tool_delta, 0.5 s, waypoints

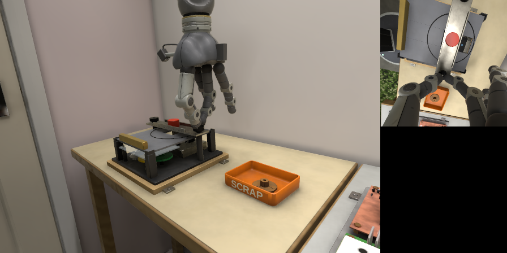R 13 107 493, -3 100 3, 58 -1 81, 2, tips 0 -14 176, 30 108 170, 0 12 178, -30 108 169. Camera 1028, -2 25 97, 100 7 0

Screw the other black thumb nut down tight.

R498498500500500622498t500506497i500496502m500492497r500490505
